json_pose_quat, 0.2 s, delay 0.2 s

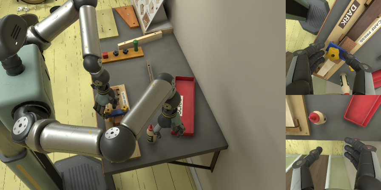R 561 -270 161, -1 1 -100, 100 -1 -1, 60, tips 0 -39 145, 23 38 147, 0 38 147, -23 38 147. L 351 -17 105, 0 0 -100, 92 40 0, 48, tips 0 34 145, 23 -31 146, 0 -32 147, -23 -31 147. Base. Camera 312 -831 1132, 17 63 -76, 95 -31 -5
{"right": {"position": [0.561, -0.270, 0.161], "rotation": [0.007, -0.710, -0.704, -0.003], "gripper": 0.060, "thumb": [0.000, -0.039, 0.145], "index": [0.023, 0.038, 0.147], "middle": [0.000, 0.038, 0.147], "ring": [-0.023, 0.038, 0.147]}, "left": {"position": [0.351, -0.017, 0.105], "rotation": [0.001, -0.550, -0.835, -0.001], "gripper": 0.048, "thumb": [0.000, 0.034, 0.145], "index": [0.023, -0.031, 0.146], "middle": [0.000, -0.032, 0.147], "ring": [-0.023, -0.031, 0.147]}, "base": [0.000, 0.000, 0.000]}

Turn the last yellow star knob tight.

{"right": {"thumb": [0.000, -0.040, 0.145]}, "left": {"position": [0.351, -0.016, 0.106], "rotation": [-0.002, -0.114, -0.993, -0.001], "gripper": 0.047, "index": [0.023, -0.031, 0.147], "ring": [-0.023, -0.032, 0.147]}}
